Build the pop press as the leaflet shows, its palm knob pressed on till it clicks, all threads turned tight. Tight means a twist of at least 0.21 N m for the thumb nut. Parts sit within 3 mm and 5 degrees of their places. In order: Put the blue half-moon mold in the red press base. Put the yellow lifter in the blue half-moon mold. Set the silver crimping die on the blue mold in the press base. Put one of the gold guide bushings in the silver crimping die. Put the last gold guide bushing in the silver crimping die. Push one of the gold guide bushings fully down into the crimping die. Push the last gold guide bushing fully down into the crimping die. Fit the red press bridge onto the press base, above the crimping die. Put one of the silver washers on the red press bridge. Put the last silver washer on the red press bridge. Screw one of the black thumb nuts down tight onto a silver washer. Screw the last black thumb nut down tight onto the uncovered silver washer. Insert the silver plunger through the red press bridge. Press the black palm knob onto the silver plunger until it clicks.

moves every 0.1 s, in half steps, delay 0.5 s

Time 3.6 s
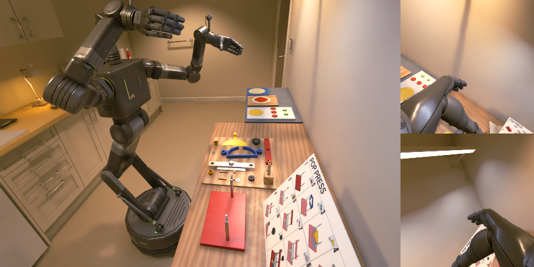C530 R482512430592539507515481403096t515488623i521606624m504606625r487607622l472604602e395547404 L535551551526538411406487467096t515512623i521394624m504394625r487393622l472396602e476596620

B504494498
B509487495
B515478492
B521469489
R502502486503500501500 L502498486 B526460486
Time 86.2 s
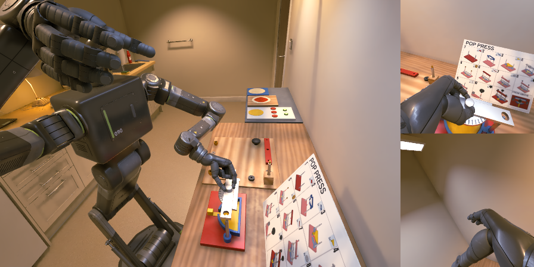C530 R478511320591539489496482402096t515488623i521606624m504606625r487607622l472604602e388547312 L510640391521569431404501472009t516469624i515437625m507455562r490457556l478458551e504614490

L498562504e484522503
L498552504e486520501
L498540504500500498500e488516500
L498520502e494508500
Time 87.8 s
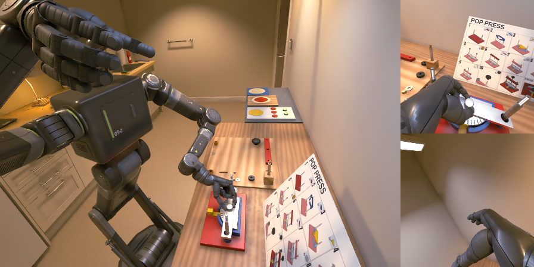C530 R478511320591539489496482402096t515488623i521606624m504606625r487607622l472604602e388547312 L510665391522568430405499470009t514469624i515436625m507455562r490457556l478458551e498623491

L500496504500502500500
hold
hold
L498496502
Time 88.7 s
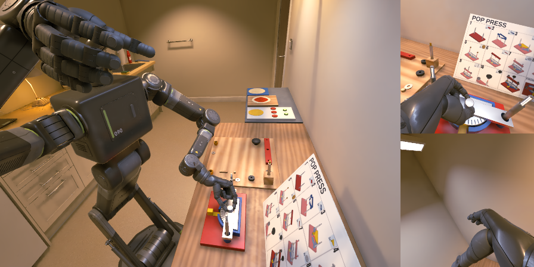C530 R478511320591539489496482402096t515488623i521606624m504606625r487607622l472604602e388547312 L510666391521568430405498470009t515469624i515436625m507455562r490457556l478458551e497624492

Lt501501500i500499500
Lt501502500i500498500
Lt500503500i500498500
Lt500507500i500494500m500501504r500502503l501502502
Li500495500m500502507r500503504l500501503
Lm500501508r500502506l501502506
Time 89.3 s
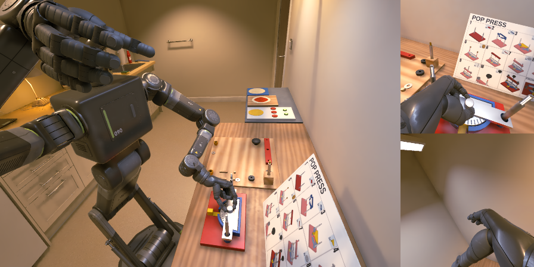C530 R477511320591539489496482402096t515488623i521606624m504606625r487607622l472604602e388547312 L510666391521568429405498470012t515471624i515434625m507455562r490457556l478458551e496624492

Lm499500506l500500504
Lm499500505l500500502
L500494502t500503500i500498500m500500502r500500502l500500502
L500486502i500498500m500500502r500500502
L500472502r500500502
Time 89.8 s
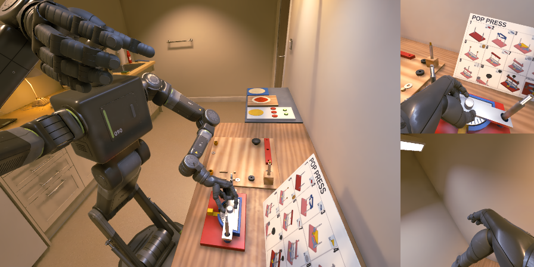C530 R477511320591539489496482402096t515488623i521606624m504606625r487607622l472604602e388547312 L510667391521568429405498470020t515478624i515429625m507457568r490460559l478459553e496624492

L500458502r500500502l501500501
L500444502
L500434502e518478497
L500426502500502500500l500501501e522470499
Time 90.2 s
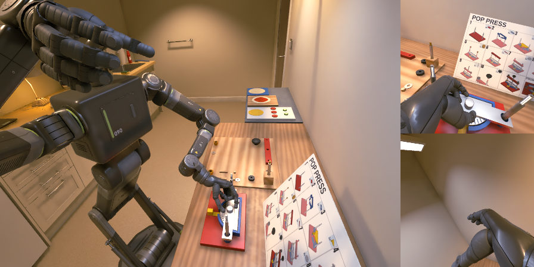C530 R477511320591539489496482402096t515488623i521606624m504606625r487607622l472604602e388547312 L510666391521568430405498470023t515480624i515427625m506457573r490460563l478460557e496624492

L500418504502508500500e526462503
L497418516506518502500e529452525
L497426536508530502500e528442555
L492446556510536500500e521438585
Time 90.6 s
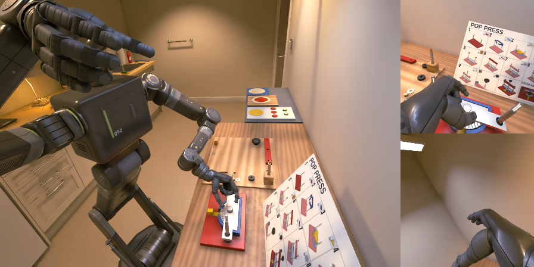C530 R477511320591539489496482402096t515488623i521606624m504606625r487607622l472604602e388547312 L510658391521568429405498470025t515481624i515426625m506457574r490460566l479460559e498622492

L487464572510540500500
L483482577512540500500
L483496581512540500500
L483504579512540498500
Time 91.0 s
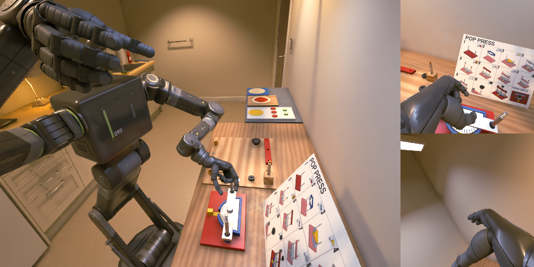C530 R477511320591539489496482402096t515488623i521606624m504606625r487607622l472604602e388547312 L510643393515570430403498477025t515481624i515426625m506457574r490460566l478461560e503615493

L485512579510540498500
L485516577510540496500
L483520575510538496500
L483522573510538496500
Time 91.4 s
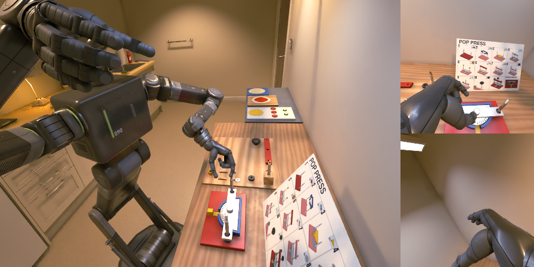C530 R478511320591539489496482402096t515488623i521606624m504606625r487607622l472604602e388547312 L507637406497575434400499504025t515481624i515426625m506457574r490460566l478461560e505603512

L483528573512540494500
L485530571510540494500
L483532569510540494500
L483534567508540492500
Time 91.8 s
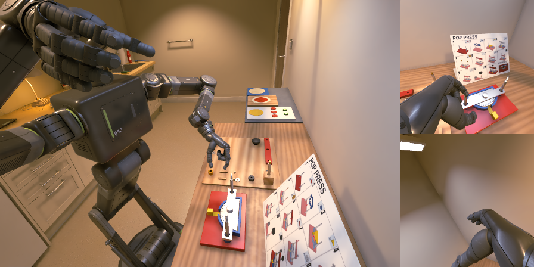C530 R477511320591539489496482402096t515488623i521606624m504606625r487607622l472604602e388547312 L503640422481580443405499530025t515481624i515426625m506457574r490460566l478461560e498592533

L483540565508540492500
L486544561508540490500
L486548557508538490500
L488550544506534490500
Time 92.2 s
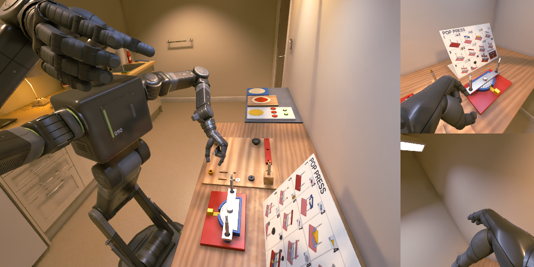C530 R477511320591539489496481402096t515488623i521606624m504606625r487607622l472604602e388547312 L499645437470584455416499554025t515481624i515426625m506457574r490460566l478461560e489583546

L493554528504526494500
L496542512502516496500
L498524504502508498500
hold
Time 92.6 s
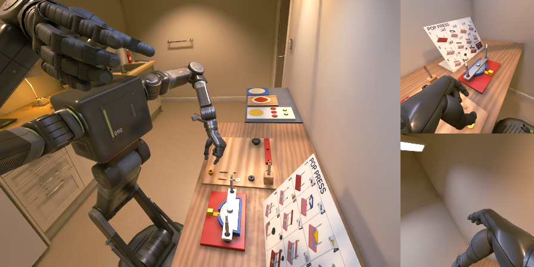C530 R477511320591539489496481402096t515488623i521606624m504606625r487607622l472604602e388547312 L496654450465589469433500574025t515481624i515426625m506457574r490460566l478461560e482578552

hold
hold
hold
hold
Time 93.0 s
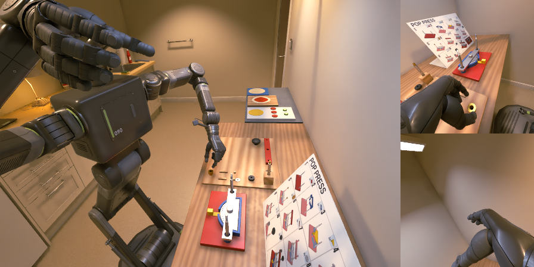C530 R477511320591539489496481402096t515488623i521606624m504606625r487607622l472604602e388547312 L495663456465590476445500584025t515481624i515426625m506457574r490460566l478461560e483579552

L500498498
L500498496
hold
L500498498
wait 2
L500524498
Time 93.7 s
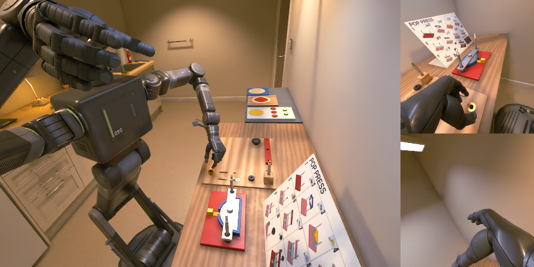C530 R477511320591539489496481402096t515488623i521606624m504606625r487607622l472604602e388547312 L495664456465591477446500584025t515481624i515426625m506457574r490460566l478461560e483579552

L502548496
L500554496e527518475
L502540496e521512481
L502520498e510508488
hold
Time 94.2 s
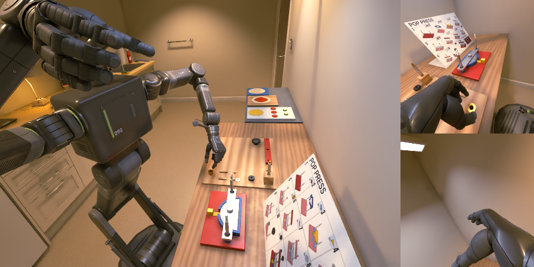C530 R477511320591539489496481402096t515488623i521606624m504606625r487607622l472604602e388547312 L495664455465591477446500584025t515481624i515426625m506457574r490460566l478461560e483579551

hold
hold
hold
Lt500495500i500505500
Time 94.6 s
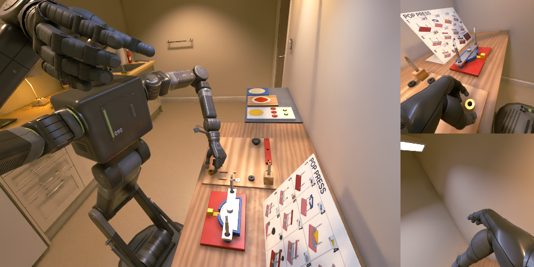C530 R478511320591539489496481402096t515488623i521606624m504606625r487607622l472604602e388547312 L495672455465591477446500584025t515481624i515426625m506457574r490460566l478461560e488583547

hold
Li500505500
Lt500496500i500505500
Li500505500
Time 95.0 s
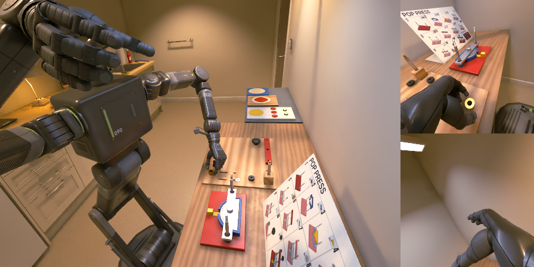C530 R477511320591539489496481402096t515488623i521606624m504606625r487607622l472604602e388547312 L495674455465591477446500584025t515481624i515426625m506457574r490460566l478461560e488583547

Lt500496500i500505500
Lt500496500i500505500
Lt500496500i500501500
Lt501495499i501506498
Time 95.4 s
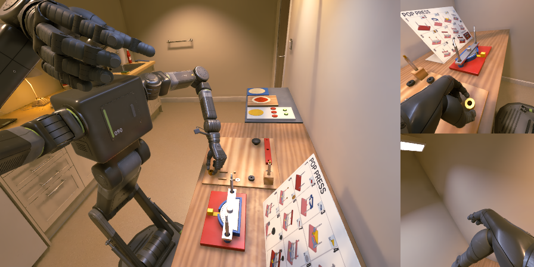C530 R477511320591539489496481402096t515488623i521606624m504606625r487607622l472604602e388547312 L495674455465591477446500584018t515476624i515431625m506457574r490460566l478461560e488583547

Lt501489497i502512496m500500497r500500497l501500498
Lt501484495i502518494
Li502516495m500500497r500500497l501499497
Lt502484495i502516495m500500497r500500497l501500497
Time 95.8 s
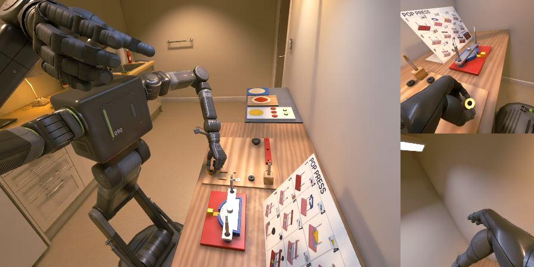C530 R477511320591539489496481402096t515488623i521606624m504606625r487607622l472604602e388547312 L495674455465591477446500584012t515473624i515435626m506457574r490460566l478461560e488583547

Lm500500497l501500498
Lm500500497r500500497l500500498
hold
Li503517495m500500497r500499497l500500498
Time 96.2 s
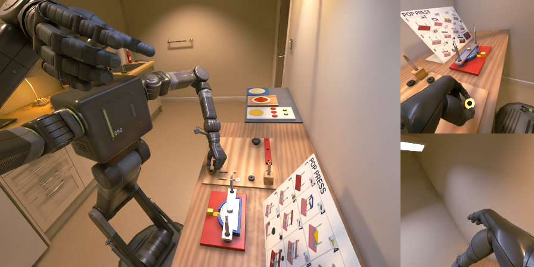C530 R477511320591539489496481402096t515488623i521606624m504606625r487607622l472604602e388547312 L495674455465591477446500584010t515472624i515437625m506457571r490460563l479461558e488583547

hold
L500494500m500500497r500499498l500499498
L500488500
L500476500
L498464500m500499498r500499499l500499499
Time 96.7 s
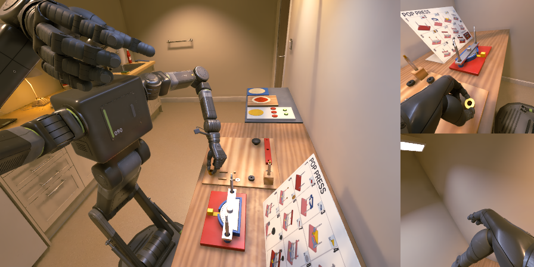C530 R477511320591539489496481402096t515488623i521606624m504606625r487607622l472604602e388547312 L495674455465591477446500584010t515471624i515436625m506456568r490460560l479461554e488583547

L498458500
L498458498
L500468498r499499499l500499499
L500482498
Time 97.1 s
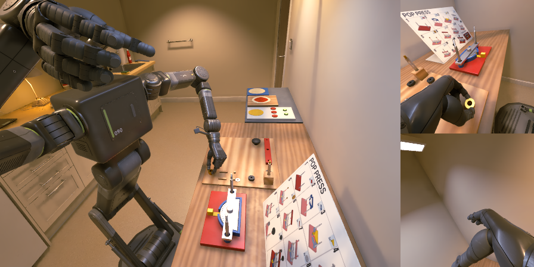C530 R477511320591539489496481402096t515488623i521606624m504606625r487607622l472604602e388547312 L495673455465591477446500584010t515471624i516436625m506456565r490459558l479460552e487583547

hold
hold
L502476494500494500500
L507452486500486500500
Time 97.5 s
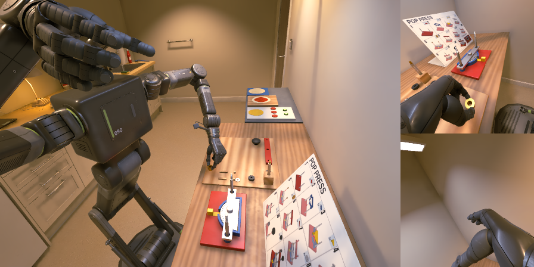C530 R477511320591539489496481402096t515488623i521606624m504606625r487607622l472604602e388547312 L495666455465591477446500584010t515471624i516436625m506455562r490458557l478459551e485580550

L515432469500480500500
L524428451500476500500
L533428433500474500500
L537434423500470500500
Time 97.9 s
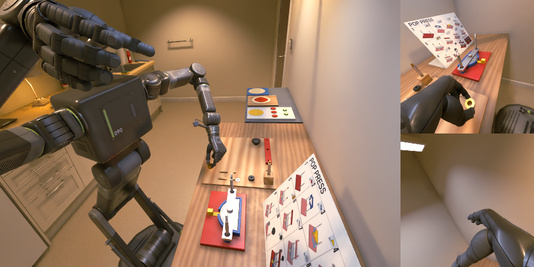C530 R477511320591539489496481402096t515488623i521606624m504606625r487607622l472604602e388547312 L495664455465591477446500584010t515471624i516436625m506455562r489458556l478458551e484579551

L539440417500470500500
L543446416500470500500
L543450414500470500500e563514428
L543456416498472500500e561506420
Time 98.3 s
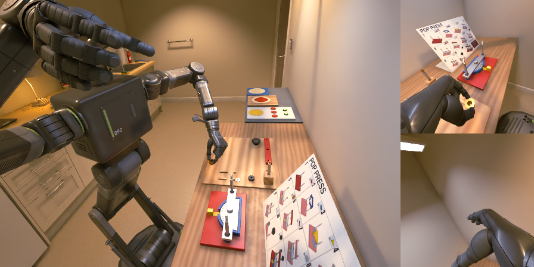C530 R477511320591539489496481402096t515488623i521606624m504606625r487607622l472604602e388547312 L498652449468591473436500577010t515471624i516436625m506455562r489458556l478458551e484578551

L537466421498474500500e553508422
L531480435500478500500
L520502459500486500500
L509522482500494500500
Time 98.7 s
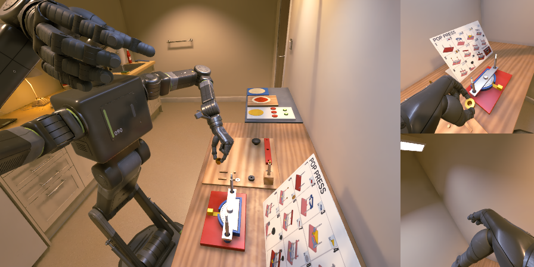C530 R477511320591539489496481402096t515488623i521606624m504606625r487607622l472604602e388547312 L506641433474591468422500563010t515471624i516436625m506455562r489458556l478458551e493581542

L500522498
Lt503484496r500499500
hold
hold
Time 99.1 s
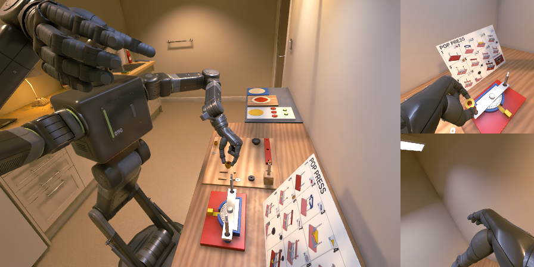C530 R478511320591539489496482402096t515488623i521606624m504606625r487607622l472604602e388547312 L514634417480591463412500548010t515471624i516436625m506455562r489458556l478458551e504583527

hold
hold
hold
hold
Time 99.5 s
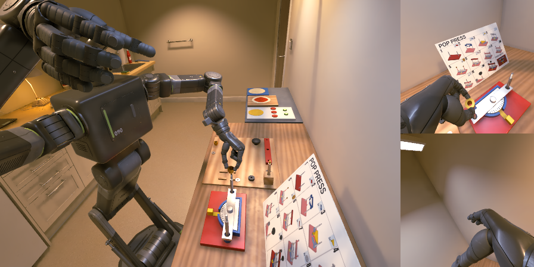C530 R478511320591539489496482402096t515488623i521606624m504606625r487607622l472604602e388547312 L516637415480591462411500546011t515471624i516437625m506455562r490457556l478458551e505585524

L498498504
hold
L498498502
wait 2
L500506498
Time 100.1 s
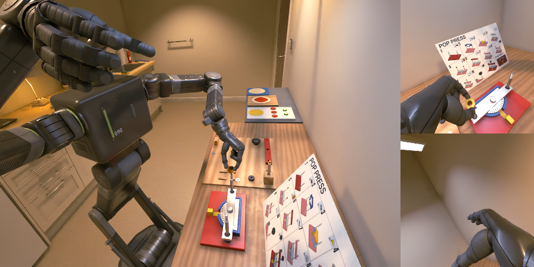C530 R478511320591539489496482402096t515488623i521606624m504606625r487607622l472604602e388547312 L516637415480591462411500546011t515472624i516437625m506455562r490457556l478458551e505585524

L502514496
L500520498
L500516500
hold
L498502502
hold
